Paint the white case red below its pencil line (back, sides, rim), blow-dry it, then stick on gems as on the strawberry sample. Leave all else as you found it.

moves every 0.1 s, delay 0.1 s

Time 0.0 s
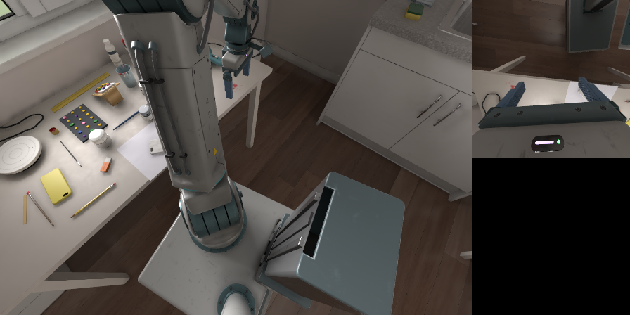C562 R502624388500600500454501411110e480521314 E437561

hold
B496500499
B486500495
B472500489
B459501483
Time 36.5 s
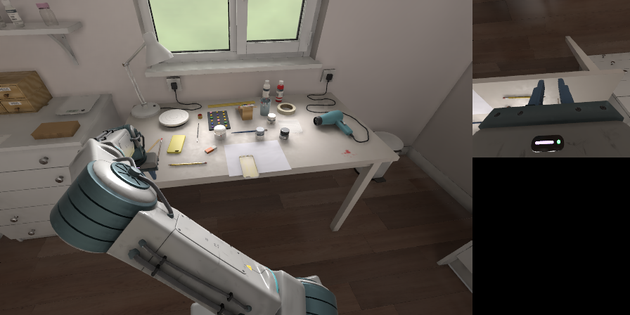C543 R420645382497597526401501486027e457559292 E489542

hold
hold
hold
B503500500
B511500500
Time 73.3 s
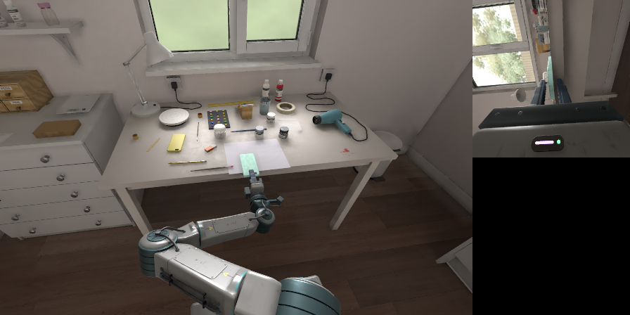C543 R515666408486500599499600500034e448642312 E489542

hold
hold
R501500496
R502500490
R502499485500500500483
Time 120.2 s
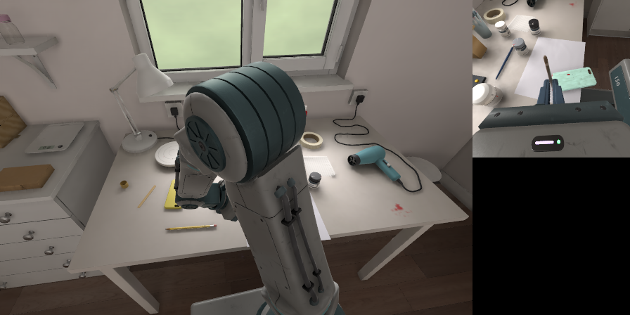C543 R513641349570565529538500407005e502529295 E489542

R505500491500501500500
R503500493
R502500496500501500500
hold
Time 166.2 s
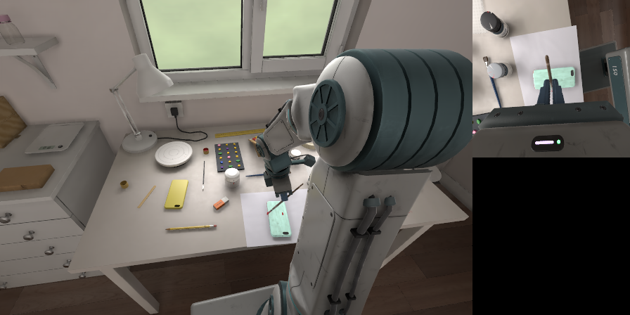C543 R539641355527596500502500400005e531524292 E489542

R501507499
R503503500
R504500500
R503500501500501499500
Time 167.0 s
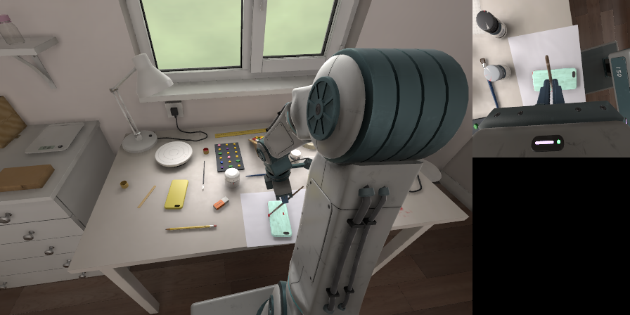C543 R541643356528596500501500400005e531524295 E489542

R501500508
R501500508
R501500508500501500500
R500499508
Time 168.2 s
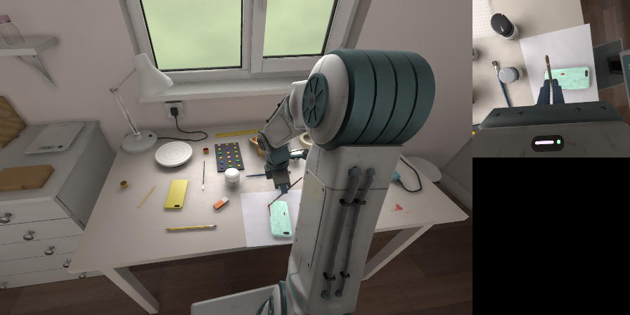C543 R542643366528596500497501400005e532527302 E489542

R501500508500502500500
R501500505500504500500
R500500502500507500500
R500500499500509500500
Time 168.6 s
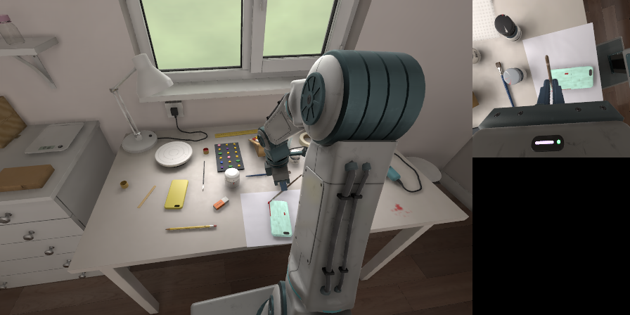C543 R542643369528596498493500400005e533528305 E489542

R500500498500507500500
hold
hold
hold
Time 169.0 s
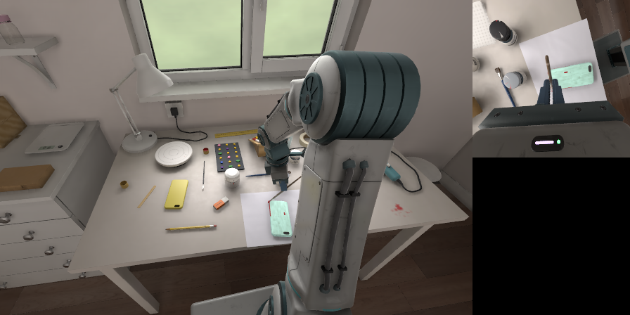C543 R542643368528596496485500401005e532528306 E489542

hold
R501499499500502500500
R501499499500505500500
R501500497500510500500
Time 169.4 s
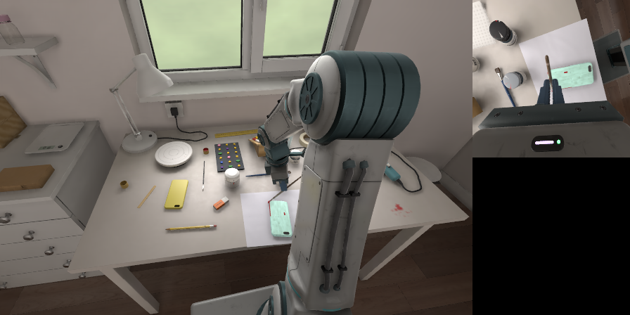C543 R542643368528596496484500401005e532528306 E489542

R500501496500515500500
R499500495500517500500
R498499495500518500500
R498500495500518500500
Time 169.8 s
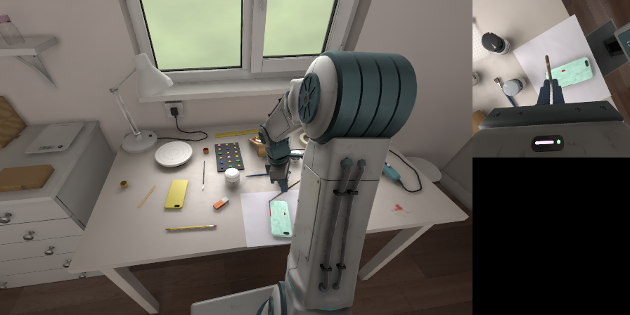C543 R542643367526596491465500406005e532528307 E489542

R498500495500518500500
R498500495500518500500
R497500495500518500500
R497500496500518500500
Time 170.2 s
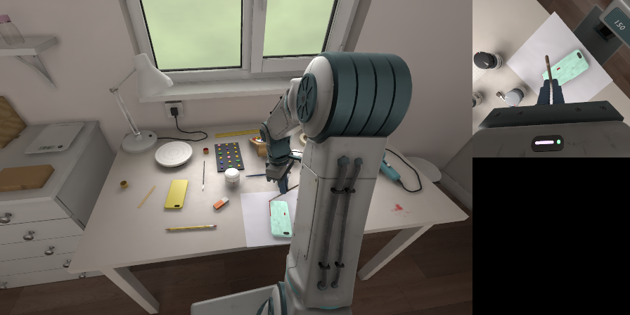C543 R541643365523596484442500419005e532529308 E489542

R497500496500518500500
R497500496500518500500
R496500496500518500500
R495500497500518501500
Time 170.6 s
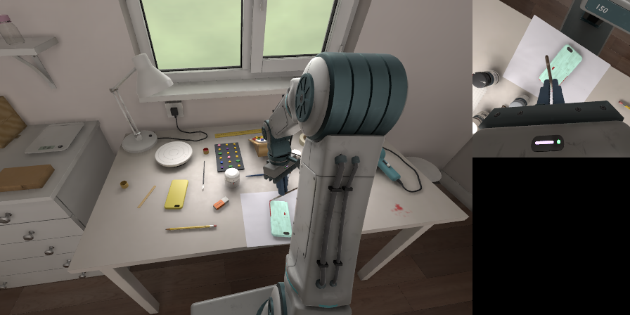C543 R540643363518596479423501436005e532529309 E489542

R496500497500518501500
R496500497499519500500
R495500497499519500500
R495500498500516500500
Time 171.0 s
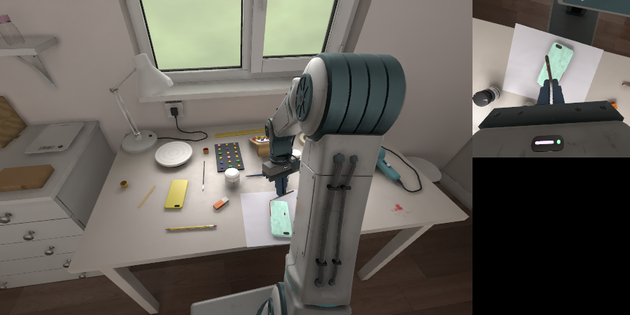C543 R538643361510596474407500463005e532530310 E489542

R497500498500513500500
R498500499500507500500
hold
hold
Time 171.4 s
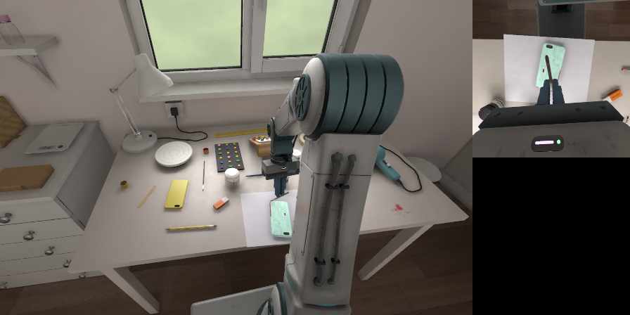C543 R537643361506596473403500477005e532530310 E489542

hold
hold
R500500501500501500500
R500500502500503500500
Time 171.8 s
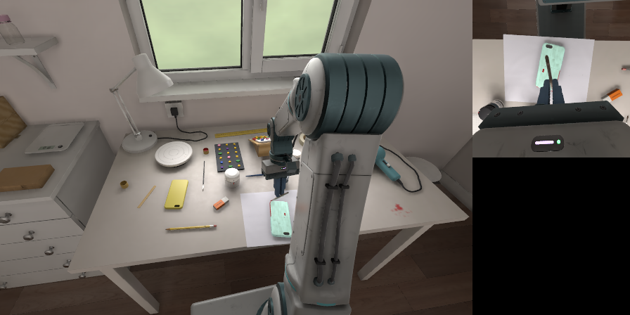C543 R537643361506596473403500477005e532530310 E489542

R499500502500507500500
R497500501500511500500
R496500500500514500500
R496500500500515500500
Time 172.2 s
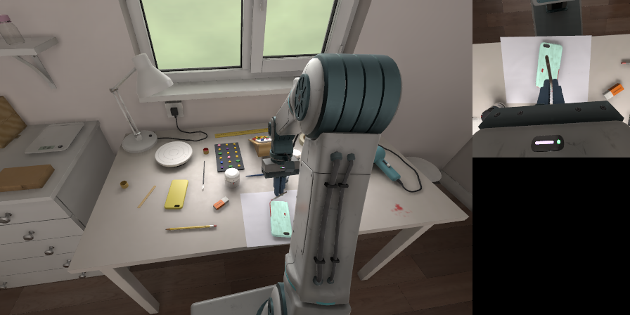C543 R536643361504596473401500486005e532530310 E489542

R497499500500513500500
R498499499500510500500
R499500498
R499500497
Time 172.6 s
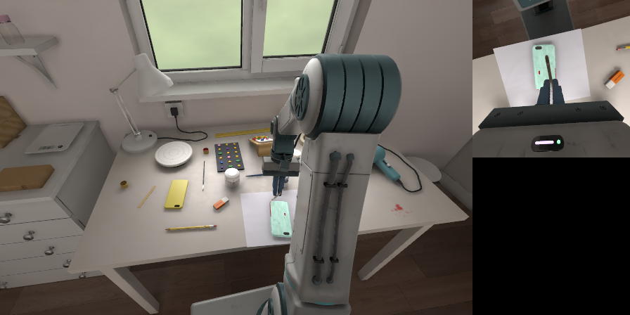C543 R535643361498596472400500506005e532530310 E489542

R499500497500499500500
R500500497
R503500498
R506500499
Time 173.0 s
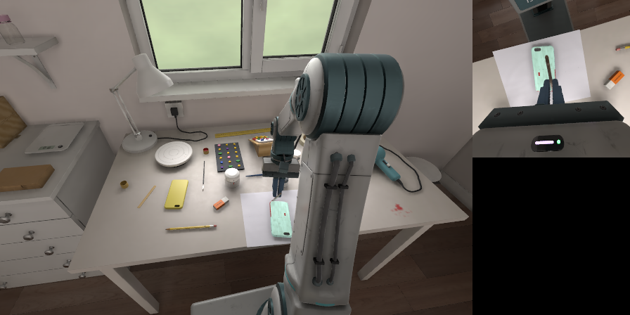C543 R534643360498596472400500505005e532529310 E489542

R510500499
R512500498
R512500498
R512500498500501500500
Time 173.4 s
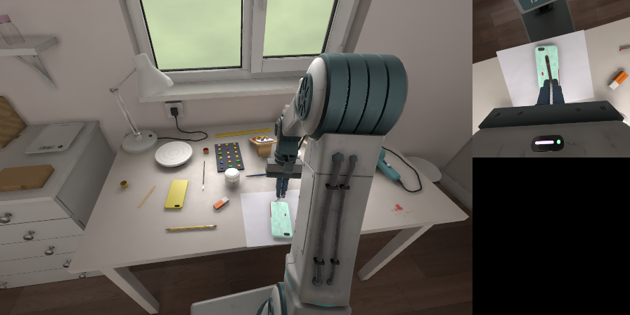C543 R538643359498596472400500505005e533529309 E489542

R512500498
R513500498500501500500
R512499499500501500500
R511499500
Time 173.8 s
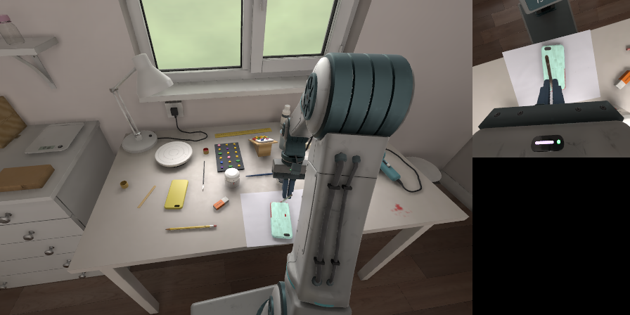C543 R543643359498596472400500507005e535529309 E489542

R506499504497501500500
R501499509493501500500
R496500514488500501500
R492500516483500501500
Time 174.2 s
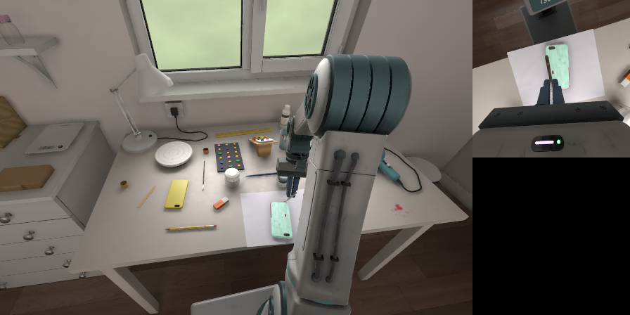C543 R546643360497595468400500508005e536531312 E489542

R491500517481500501500e504527542
R490501518481500502500
R491502518482500502500
R490502519482500502500
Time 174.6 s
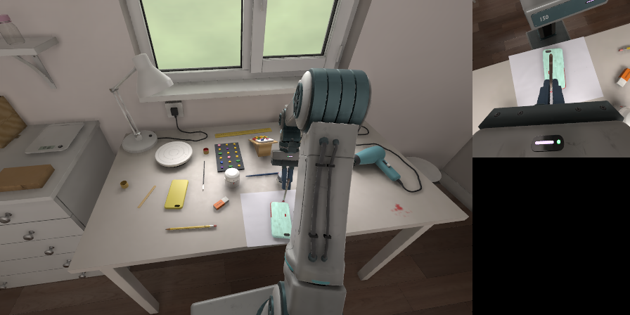C543 R543642367496583444400501508005e537541329 E489542

R489502518482500502500
R490502517482500502500
R491501515484500502500
R492500513487500502500
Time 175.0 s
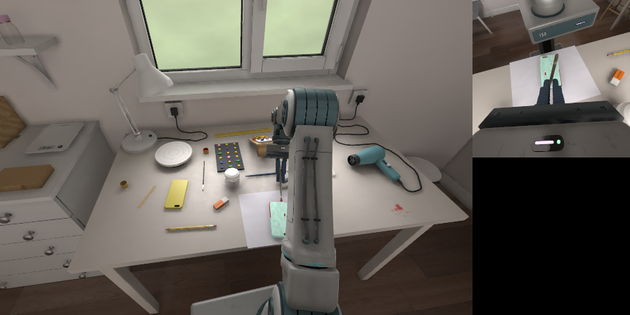C543 R538641375494562422400501508005e536561348 E489542

R495500507492500502500
hold
hold
hold
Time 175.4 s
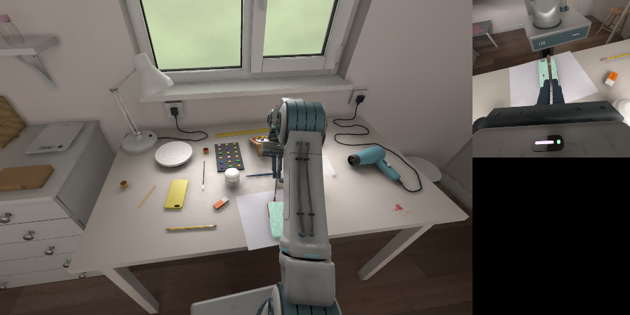C543 R537642378493554416400500508005e536566351 E489542

hold
R496500499500498500500
R492500498500495500500
R490500498500493500500
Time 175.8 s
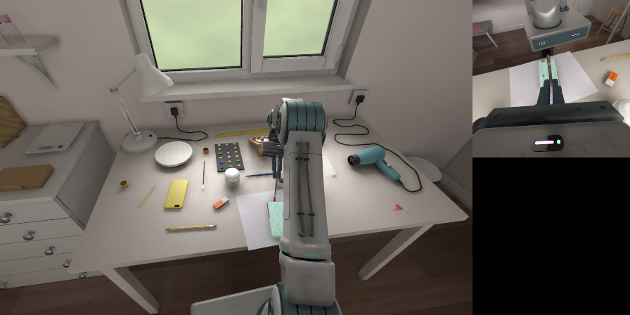C543 R536642378494554416400500507005e535566351 E489542

R490500498500494500500
R493500497500496500500
R497500496500497500500
R500500497
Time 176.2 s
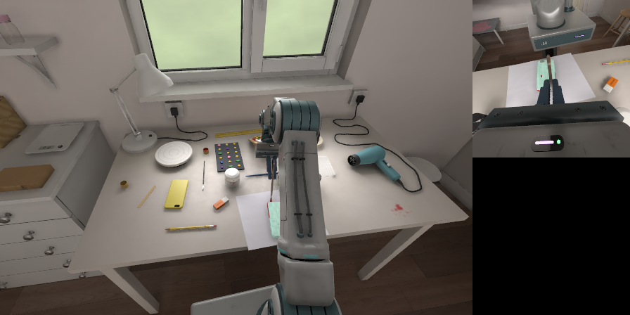C543 R532642377501554416400500499005e532565350 E489542

R501500498
R502500499
R503499500
R503500501
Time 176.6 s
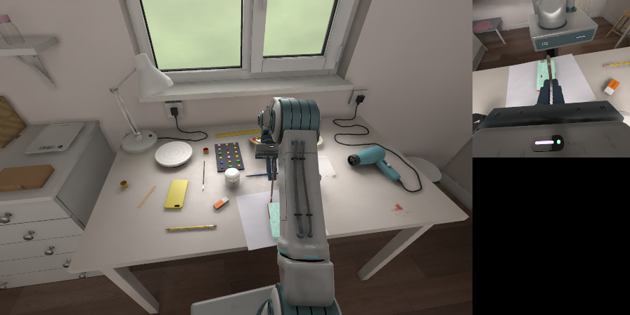C543 R533642376502554416400500497005e532564350 E489542

R504500502
R505500501
R506500500
R504500499
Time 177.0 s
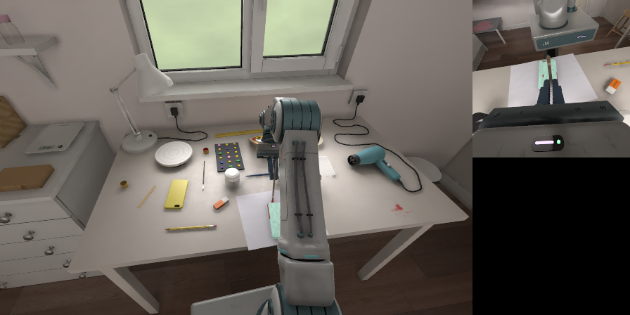C543 R534641376502554416400500497005e533564350 E489542

R502500498
R502500498
R502500498
R503500499
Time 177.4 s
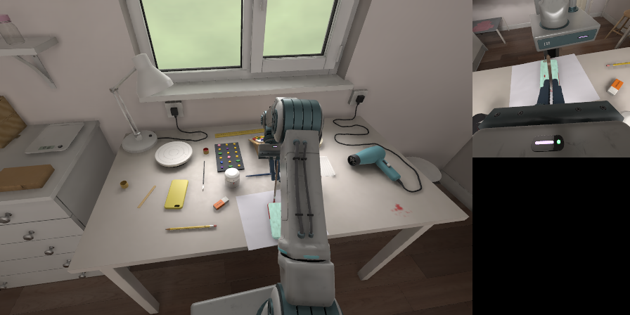C543 R536642376502554416400500497005e533564350 E489542

R503499500
R503499501
R503500502
R505500501
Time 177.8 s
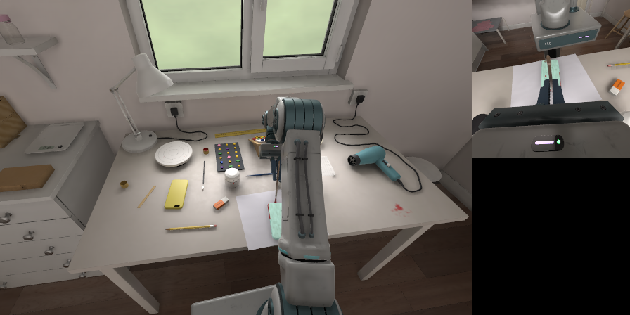C543 R537641376502554416400500497005e534564350 E489542

R506500500
R504500498
R502500498
R501500498
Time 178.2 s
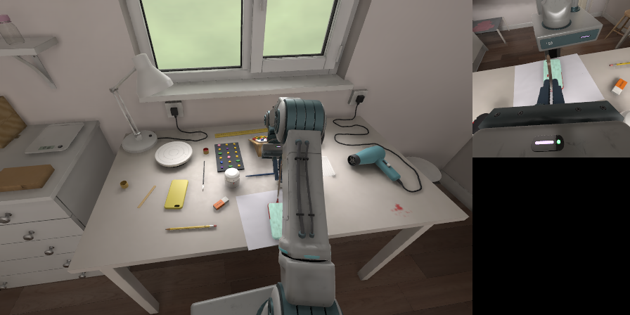C543 R539642376502554416400500498005e535564350 E489542

R502500499
R502500499500501500500
R502500500
R502500500
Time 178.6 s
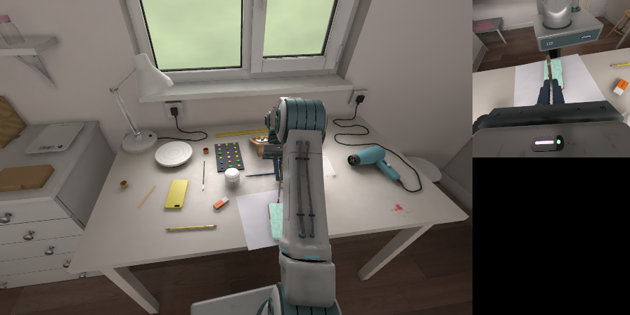C543 R539642375501554416400500498005e535564350 E489542

R502500500
R503500500
R504500501
R505500501
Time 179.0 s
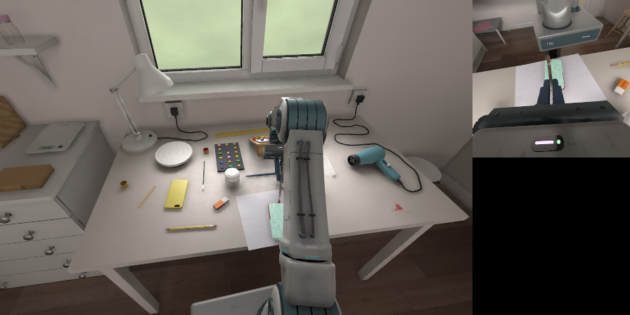C543 R540642375501554416400500498005e535564350 E489542

R506500501
R505500499
R503500497500501500500
hold
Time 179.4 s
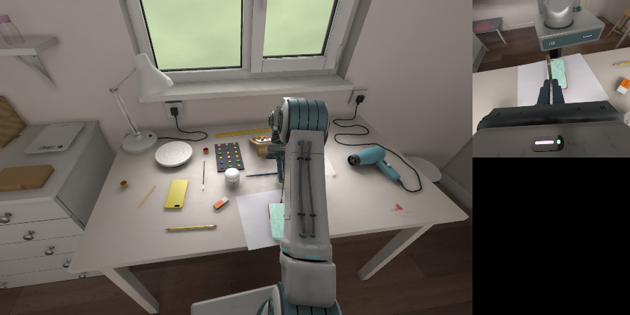C543 R543642375501554416400500499005e537564350 E489542

R501499499
R502500500
R502500500500501500500
R502500499
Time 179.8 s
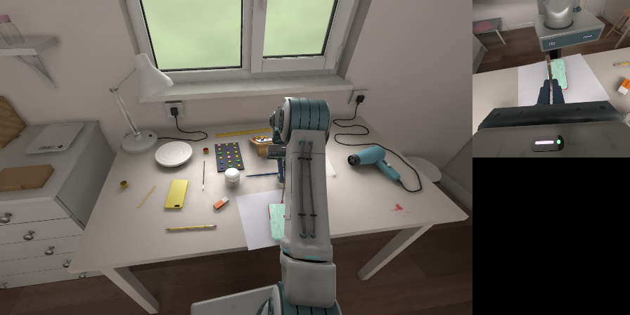C543 R543642375500554416400500499005e537563349 E489542

R502499499501501500500
R502499498503503500500
R503499496506505499500
R504499494508507499500
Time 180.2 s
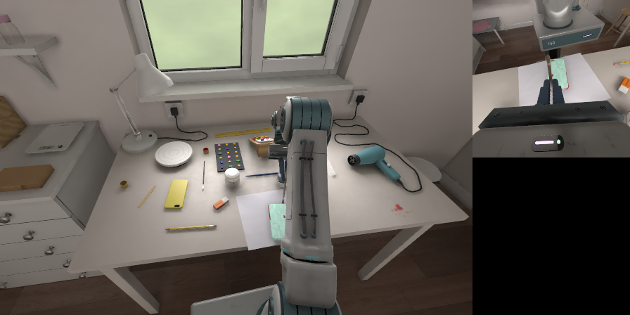C543 R544641374498556417400500502005e538562349 E489542

R504498492509507500500
R503499493507505500500
R501499496503503500500
R500500499
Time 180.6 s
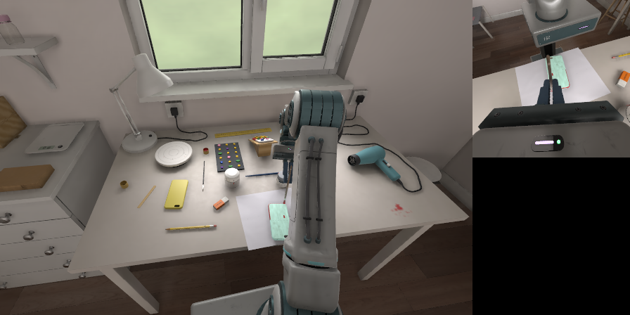C543 R545641372492565424401500511005e540555343 E489542

hold
hold
hold
hold
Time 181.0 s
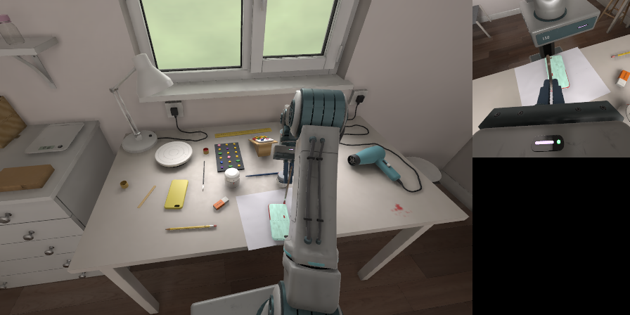C543 R545641371491565425401500512005e540555343 E489542

R500499501
R500497502
R499491503
R496485505500502500500
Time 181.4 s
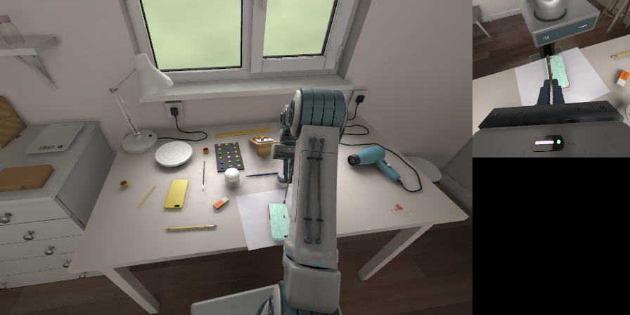C543 R545640372491565424401500512005e540555343 E489542

R486482511500508500500
R475482518500515500500
R466484523501520500500
R462485526501524500500
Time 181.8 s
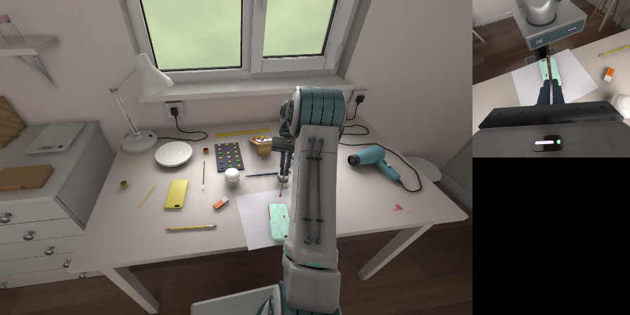C543 R540634376483565426403500522005e539555342 E489542

R460485528501525500500
R459485529501525500500
R459485529501525499500
R459485530501525499500
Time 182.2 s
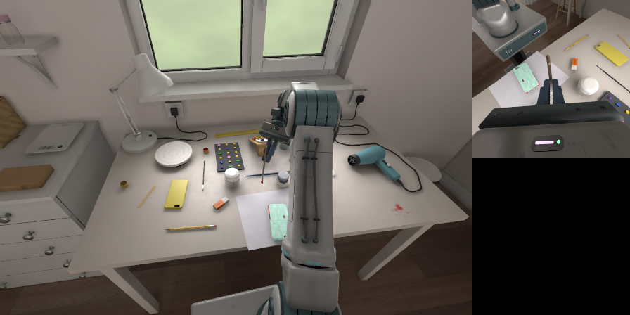C543 R524627387459566437416500554005e537556343 E489542

R459487531501526500500
R458491532501527500500
R457497534501528499500
R455504535501529499500
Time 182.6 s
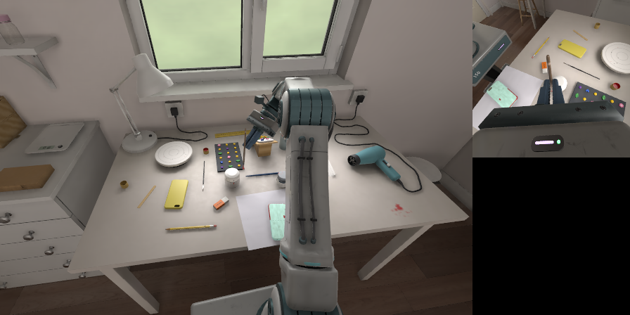C543 R506622400440567456441500581005e534555343 E489542

R455509536501529499500
R456512536501530499500
R457513536500529499500
R460513534500528499500
